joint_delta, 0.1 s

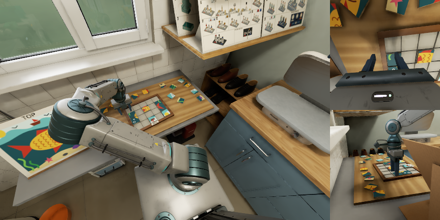R joints -65 57 -63 101 59 61 -30, 540 204 897, 0 0 -100, 16 -99 0, 55. Torso joints 533. Camera -6 124 1537, 57 -21 -79, -35 -94 0

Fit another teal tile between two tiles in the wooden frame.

R514549506368496554617500 T501
